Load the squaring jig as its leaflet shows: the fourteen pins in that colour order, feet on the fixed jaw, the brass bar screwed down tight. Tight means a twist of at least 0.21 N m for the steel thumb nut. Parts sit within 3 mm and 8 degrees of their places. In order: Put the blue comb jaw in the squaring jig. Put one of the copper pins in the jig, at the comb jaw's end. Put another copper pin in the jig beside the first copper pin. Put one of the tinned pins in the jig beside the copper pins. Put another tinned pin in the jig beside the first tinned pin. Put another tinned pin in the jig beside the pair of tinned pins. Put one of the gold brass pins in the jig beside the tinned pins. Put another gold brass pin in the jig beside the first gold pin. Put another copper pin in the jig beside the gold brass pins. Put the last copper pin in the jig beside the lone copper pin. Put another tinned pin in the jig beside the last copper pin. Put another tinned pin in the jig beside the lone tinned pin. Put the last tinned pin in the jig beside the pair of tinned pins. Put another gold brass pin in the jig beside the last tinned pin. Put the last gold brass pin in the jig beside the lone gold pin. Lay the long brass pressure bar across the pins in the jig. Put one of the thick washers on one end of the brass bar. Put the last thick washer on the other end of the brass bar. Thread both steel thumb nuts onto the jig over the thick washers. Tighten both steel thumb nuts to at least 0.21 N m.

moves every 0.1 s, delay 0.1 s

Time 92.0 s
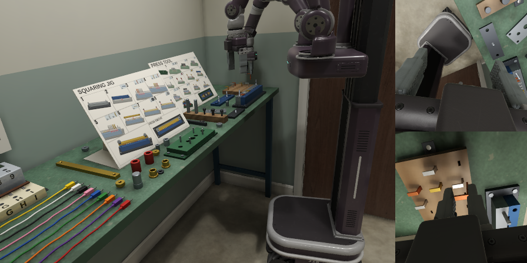C522 R572588689502600500587498450021e594478654 L536557542500600500464500593094e575445522

R489498436500500501500
R490498435
R491498435499500501500
R490500435499500501500
R491505438499500501500
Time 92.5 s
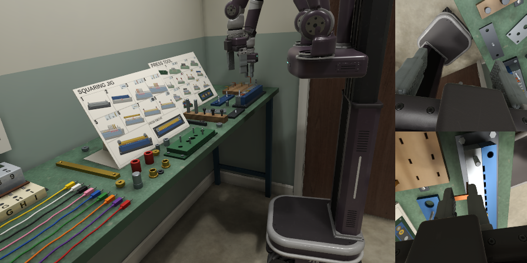C522 R566587654501600501587500451021e589467636 L536557542500600500464500593094e575445522

R492508445
R495506467499500501500
R500502488
hold
hold
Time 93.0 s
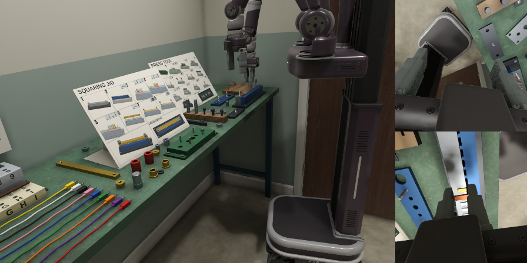C522 R564590635500600500587500451021e583467624 L536557542500600500464500593094e575445522

R500502500
R500506499501500501500
R501507499
R501508499
R501514500
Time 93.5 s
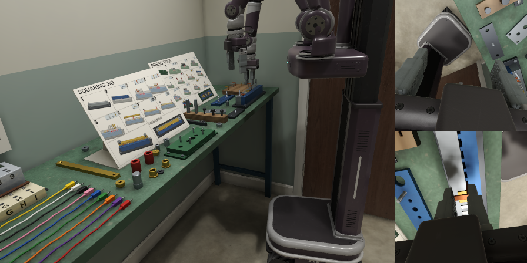C522 R563593635499600501587501451021e582469625 L536557542500600500464500593094e575445522

R502519500
R501515500
R501508499
R501503499
hold
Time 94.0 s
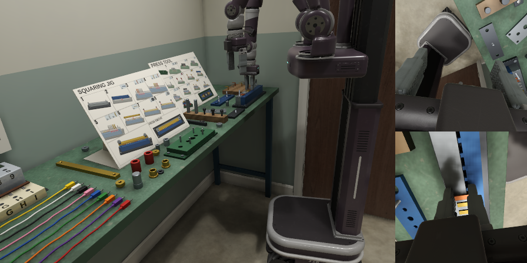C522 R564600635499600500587501451021e578475627 L536557542500600500464500593094e575445522

hold
hold
R501499499500500500510
hold
hold
hold
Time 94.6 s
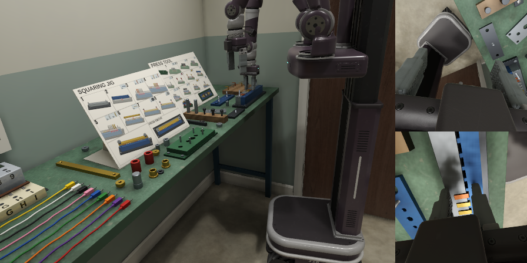C522 R564600635499600500587501451031e578475627 L536557542500600500464500593094e575445522

R498496512
R493490535
R490490553499501499500
R489495560
R488499562500500499500
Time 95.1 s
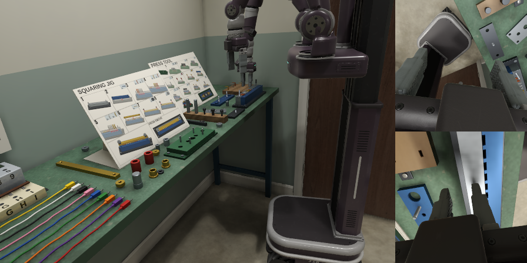C522 R561597649499600500587500450031e581475634 L536557542500600501464500593094e575445522

R488500563
R488499563500500499500
R488499562
R488503560
R489510556501500500500
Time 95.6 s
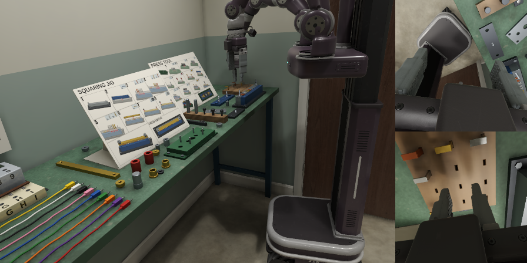C522 R553597684501600498587498450031e582487651 L536557542500600501464500593094e575445522

R492514541
R497514518
R499509503
R500503499
R500500499501500500500
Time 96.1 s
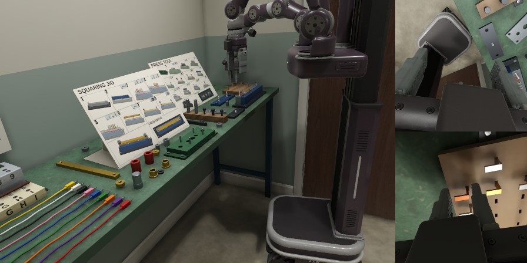C522 R549603702502600498587497450031e581503660 L536557542500600500464500593094e575445522

hold
R500499499
hold
hold
R501498498
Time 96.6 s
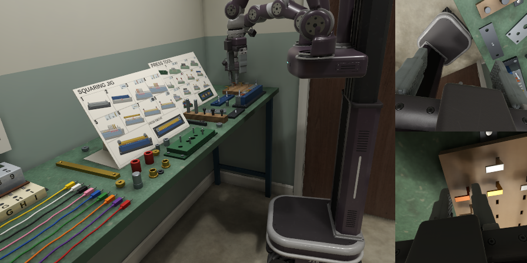C522 R549604702502600498587498450031e581503660 L536557542500600500464500593094e575445522

R501498498
R500498498
hold
hold
R501499499500500500479
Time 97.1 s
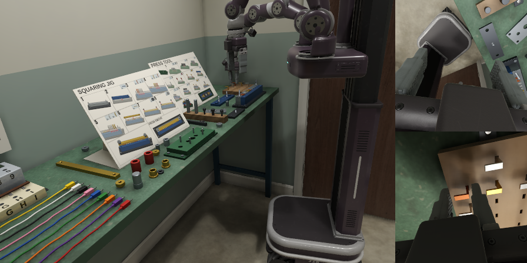C522 R549603701502600498587498450031e581503659 L536557542500600500464500593094e575445522

hold
hold
hold
R500496499
R500484499
R500470498
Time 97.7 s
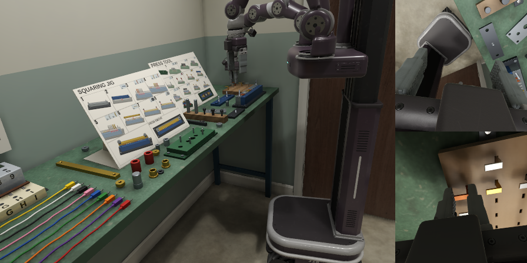C522 R549602701502600498587497450021e581502659 L536557542500600500464500593094e575445522

R502462489
R505462476
R510476462500500500500
R514491450
R514497445499500500500
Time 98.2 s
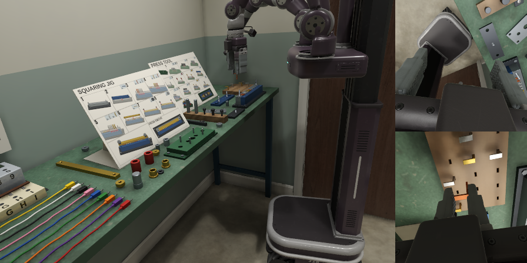C522 R552587689501600500587499450021e584484652 L536557542500600500464500593094e575445522

R514498445499500500500
R515499445500500501500
R515499445
R515499445
R515500445499500500500
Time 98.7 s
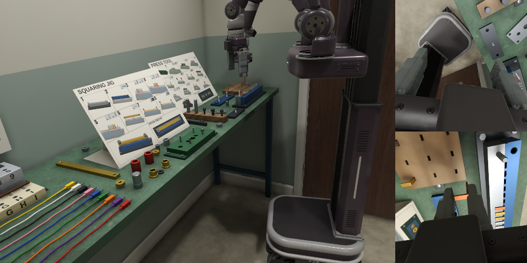C522 R560587659499600501587501450021e586470638 L536557542500600500464500593094e575445522

R514505449
R512509456
R508507473500500500500
R504502491500500501500
R502500498
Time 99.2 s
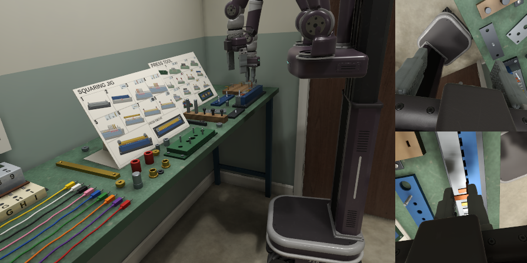C522 R566590639499600501587501450021e585467626 L536557542500600500464500593094e575445522

R501499499
R501499499
R501503499
R500506499500500499500
R500507499
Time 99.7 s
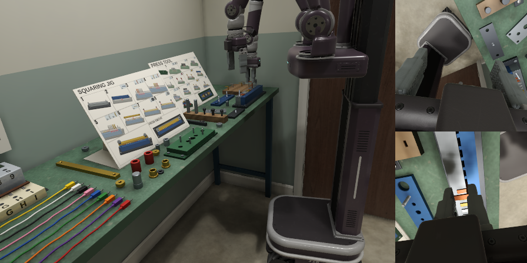C522 R566591638499600500587501450021e585467627 L536557542500600500464500593094e575445522

R501508499
R501513499
R501517499
R502515499
R501508500
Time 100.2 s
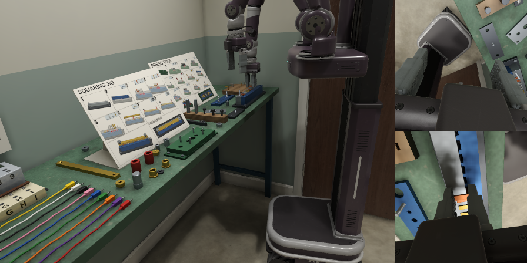C522 R566598638499600500587501450021e581473629 L536557542500600500464500593094e575445522

R501503499
R501500499
hold
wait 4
R501500500
hold
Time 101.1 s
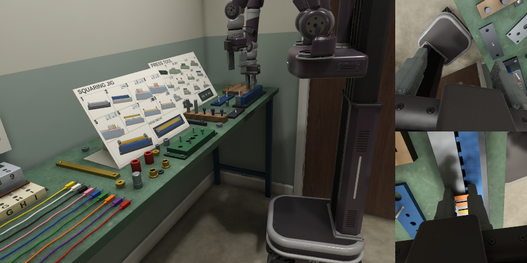C522 R566600638499600500587501450021e580475629 L536557542500600500464500593094e575445522

hold
R501499500
hold
R501499500500500500510
hold
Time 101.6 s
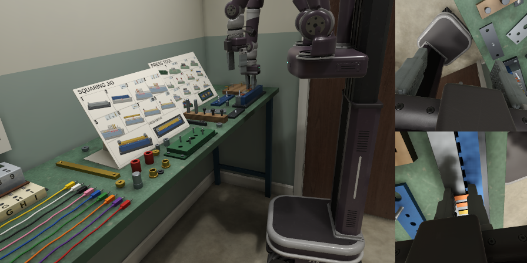C522 R566600639499600500587501450021e580476630 L536557542500600500464500593094e575445522

hold
hold
R501487504
R502466513
R503464528
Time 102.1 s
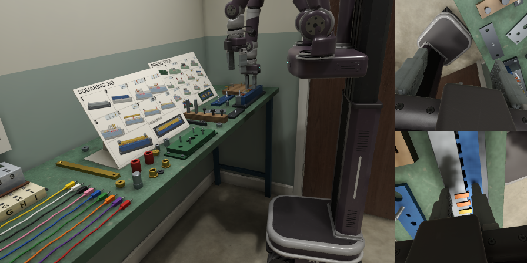C522 R566598640499600500587501450031e581474630 L536557542500600500464500593094e575445522

R505482547499500499500
R506496560
R505500565
R505501565500500499500
R506502563500500498500
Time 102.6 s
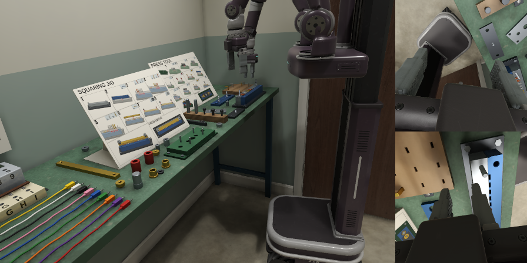C522 R567589666500600498587499450031e590471642 L536557542500600500464500593094e575445522

R506512552
R504531534
R503536517
R502525505
R501512500
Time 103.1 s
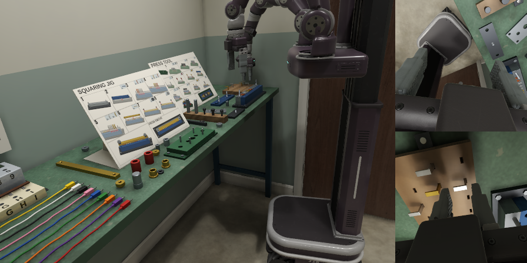C522 R569600690502600497587497450031e590487657 L536557542500600500464500593094e575445522

hold
hold
hold
R500500499
R500500499500500500479
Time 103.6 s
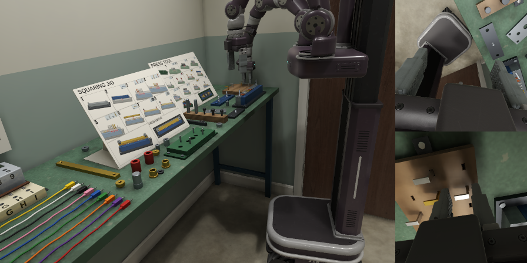C522 R569603690502600498587497450031e590489657 L536557542500600500464500593094e575445522

hold
R501498499
hold
R501490499
R500476500
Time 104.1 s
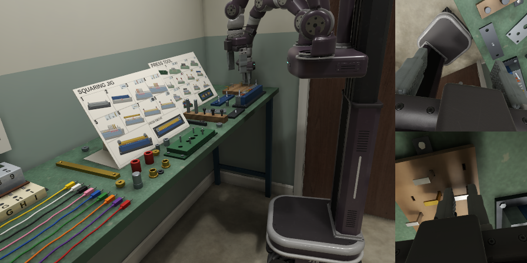C522 R569603690502600498587497450021e590489657 L536557542500600500464500593094e575445522

R500465492
R500462477
R499470461500500500500
R498485446500500501500
R498496438
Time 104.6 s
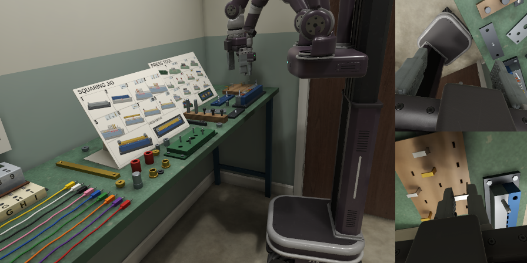C522 R569588681501600499587499450021e592474648 L536557542500600500464500593094e575445522

R498499437500500501500
R499502438
R499506440499500501500
R500507455499500501500
R501503479
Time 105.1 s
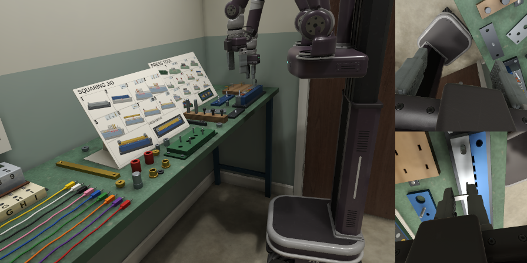C522 R568588648499600501587501450021e588467631 L536557542500600500464500593094e575445522

hold
R501500499
hold
R501501499
R500504499
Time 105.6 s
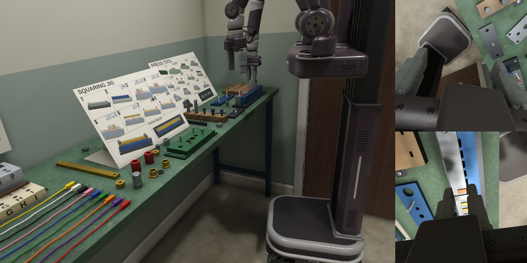C522 R568590643499600500586501450021e587467629 L536557542500600500464500593094e575445522

R500507499
R500507499
R501511499501500500500
R501518499
R501518499
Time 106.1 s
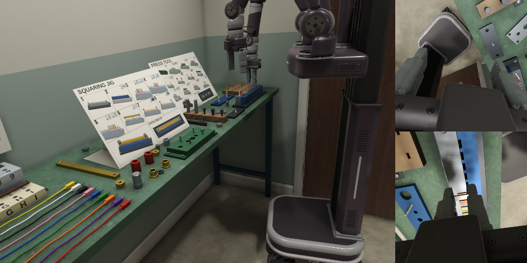C522 R568594642499600500587501450021e584471630 L536557542500600500464500593094e575445522

R501511499
R501505499
hold
hold
hold
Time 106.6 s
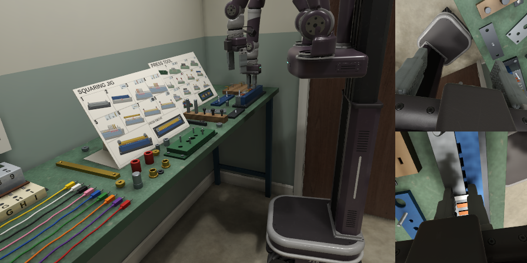C522 R568600642499600501587501450021e582476632 L536557542500600500464500593094e575445522

R501499500500500500510
hold
hold
hold
R499498502
R492493517
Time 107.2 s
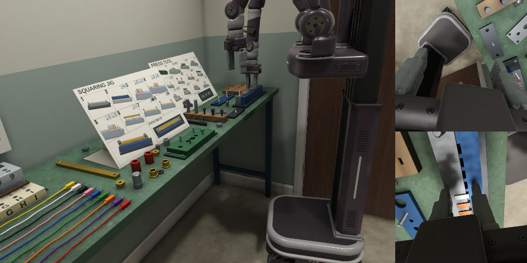C522 R568600642499600500587501450031e582476632 L536557542500600500464500593094e575445522

R485489534499500499500
R482492544
R480497548
R480499549500500499500
R480500548
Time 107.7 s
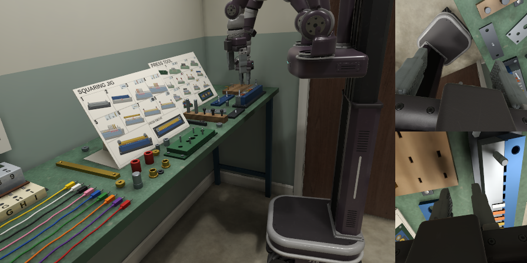C522 R559597661500600499586499450031e582478640 L536557542500600500464500593094e575445522

R479500548
R479500548500499500500
R481506545
R484512538501500500500
R491513522
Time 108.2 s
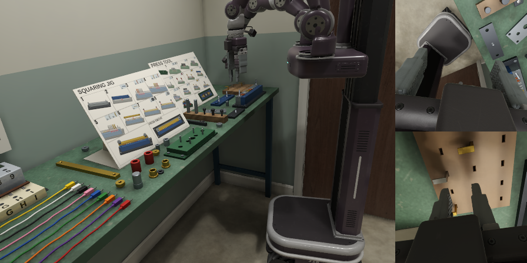C522 R547598688502600497587497451031e579492653 L536557542500600501464500593094e575445522

R497512506
R500506499
hold
hold
R500499499500500500500
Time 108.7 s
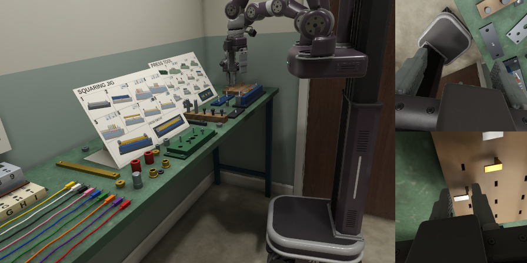C522 R545603693502600498587497450031e578500655 L536557542500600500464500593094e575445522

hold
hold
hold
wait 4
R500498498500500500479
hold
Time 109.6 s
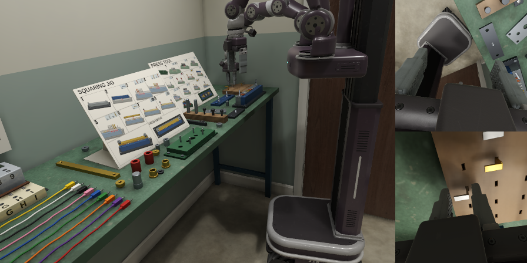C522 R545603693502600498587497450031e578500655 L536557542500600500464500593094e575445522

hold
R501499499
R501491499
R500477500
R502465495
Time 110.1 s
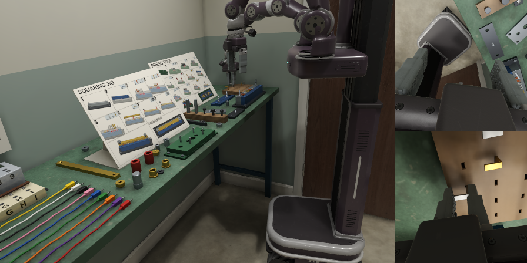C522 R545602693502600498587497450021e578499655 L536557542500600500464500593094e575445522

R508461484
R515469471500500500500
R521484458
R525495450500500500500
R527499448
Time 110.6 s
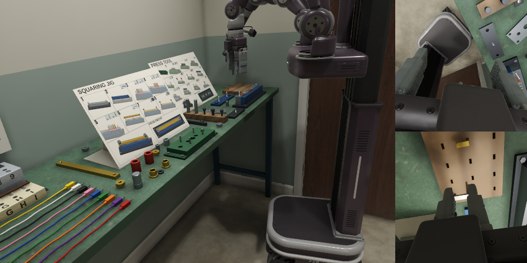C522 R550587682501600499587499450021e583480647 L536557542500600500464500593094e575445522

R527499448499500500500
R527499448499500501500
R527502450500500501500
R525508453
R518508465
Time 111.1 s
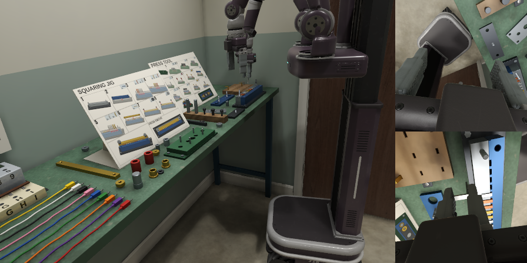C522 R565587655499600501587501450021e588468634 L536557542500600500464500593094e575445522

R509504484
hold
hold
hold
hold
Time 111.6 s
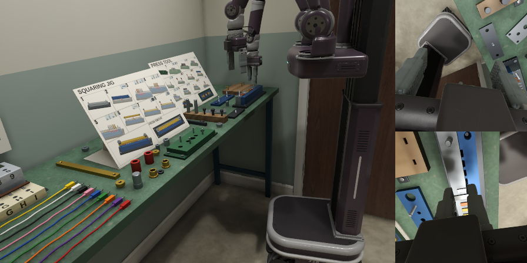C522 R570590646499600500587500451021e588467631 L536557542500600500464500593094e575445522

R501502498
R501506498500500499500
R500508499
R500508499
R501513499
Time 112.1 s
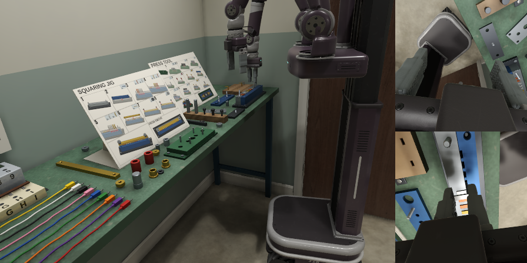C522 R570592645501600500587499450021e587469632 L536557542500600500464500593094e575445522

R501518500
R502515499
R501508499
hold
hold
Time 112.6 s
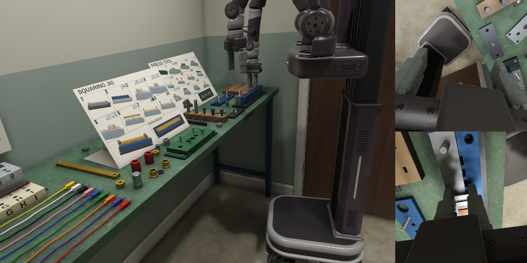C522 R570600646500600500587499450021e583476634 L536557542500600500464500593094e575445522

hold
R501499500500500500510
hold
hold
hold
R500488502
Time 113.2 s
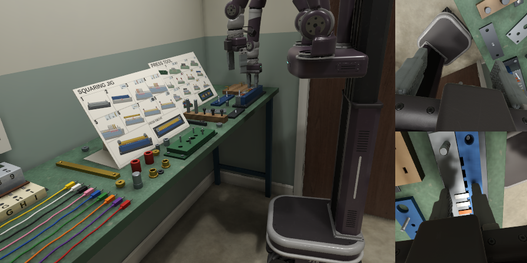C522 R570600646500600500587500450031e584476634 L536557542500600500464500593094e575445522

R499467509
R498464524
R497481542
R496496554499500499500
R495501559
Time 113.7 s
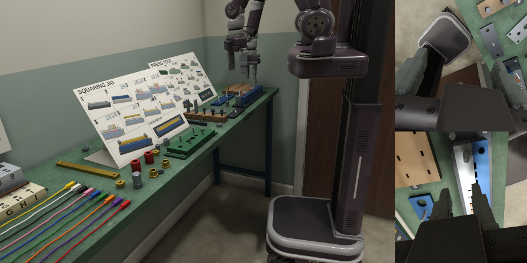C522 R569588656500600500587500450031e589469636 L536557542500600501464500593094e575445522

R495500560
R495499558
R495500557501500499500
R496503557
R497514547501501500500
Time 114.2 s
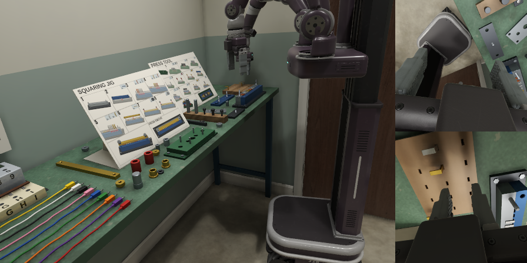C522 R565589689502600498587497451031e590480653 L536557542500600501464500593094e575445522

R498531528
R499535512
R500524503
R501512499
R501504499
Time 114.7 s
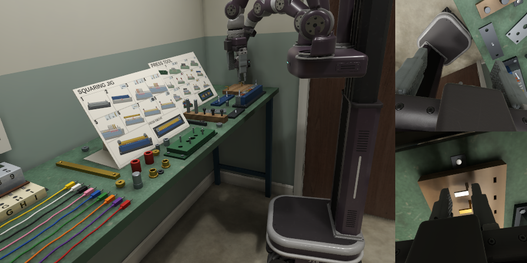C522 R563602703502600498586497450031e589497662 L536557542500600500464500593094e575445522

hold
hold
hold
hold
R500499498500500500479
hold
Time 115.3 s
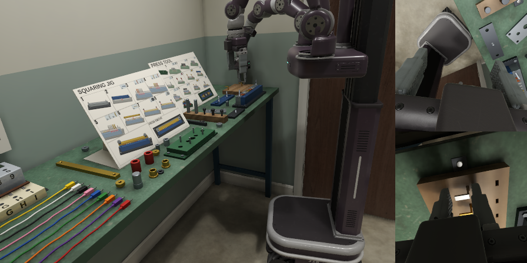C522 R563603703502600499586498450031e589498662 L536557542500600500464500593094e575445522

hold
R501498499
R501496499
R500483499
R500467500
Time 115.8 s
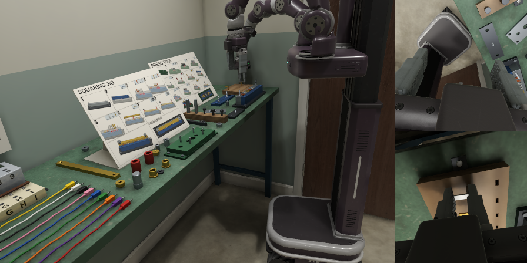C522 R563603703502600499586498450021e589497662 L536557542500600500464500593094e575445522

R500454499
R501448494
R504460475
R507478456500500500500
R508490445
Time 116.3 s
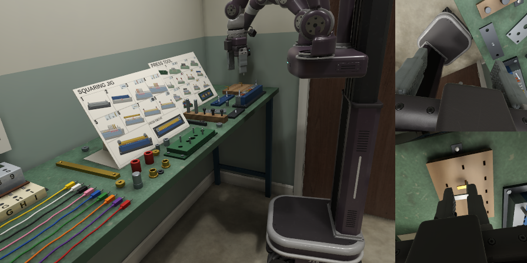C522 R564582699502600499586498450021e592479655 L536557542500600500464500593094e575445522

R508496441500500501500
R509498440
R509499440
R509499440499500501500
R509503444
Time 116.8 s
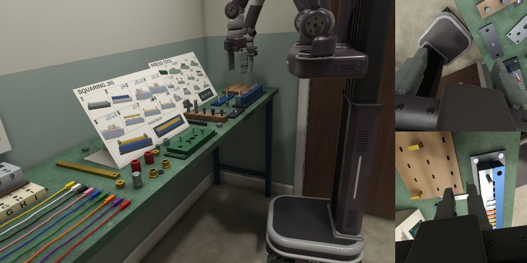C522 R569580668500600501586501450021e594465638 L536557542500600500464500593094e575445522

R507518458
R504532475
R502524489
R502508496
hold
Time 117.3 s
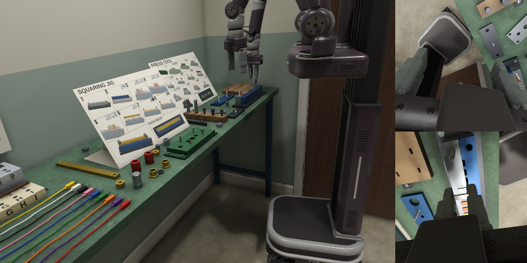C522 R571589649499600500586501450021e590467633 L536557542500600500464500593094e575445522

hold
hold
hold
R500500500
R500500500
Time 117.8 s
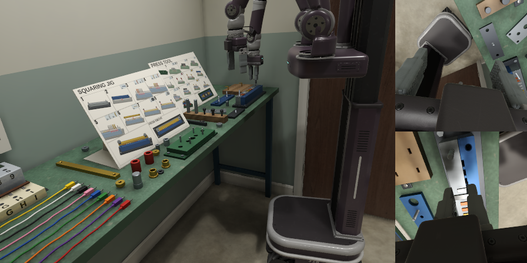C522 R572590649499600500586501450021e590467633 L536557542500600500464500593094e575445522

hold
hold
R500503499501499501500
R500506499
R500507499
